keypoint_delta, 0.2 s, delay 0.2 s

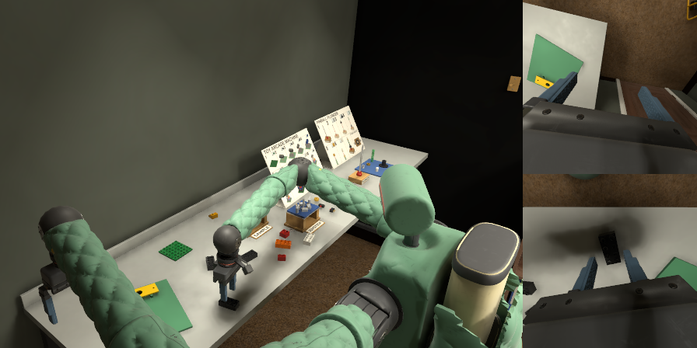R -94 954 1102, 0 100 0, -42 0 -91, 48. L -410 692 754, 0 100 0, -64 0 -77, 110. Base. Camera 1009, 1 43 90, 100 -2 0

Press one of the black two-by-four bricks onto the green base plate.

R502507497500499500500499500 L500500500500500501500501501 B500500500
